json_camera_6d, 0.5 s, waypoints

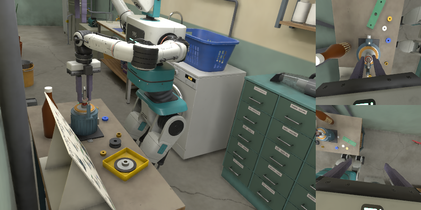R -412 -465 1398, -11 90 43, -48 -43 77, 128. L -319 -29 1136, -11 90 43, 76 -20 62, 31. Base. Camera 1432, 11 -90 -43
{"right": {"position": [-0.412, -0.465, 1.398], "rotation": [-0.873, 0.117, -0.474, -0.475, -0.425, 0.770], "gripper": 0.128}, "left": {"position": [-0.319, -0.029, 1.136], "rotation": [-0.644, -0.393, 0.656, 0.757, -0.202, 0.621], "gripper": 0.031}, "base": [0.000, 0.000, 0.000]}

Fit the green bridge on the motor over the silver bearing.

{"right": {"position": [-0.412, -0.465, 1.398], "rotation": [-0.873, 0.117, -0.474, -0.475, -0.425, 0.770], "gripper": 0.128}, "left": {"position": [-0.318, -0.028, 1.137], "rotation": [-0.644, -0.393, 0.657, 0.757, -0.203, 0.621], "gripper": 0.048}, "base": [0.000, 0.000, 0.000]}
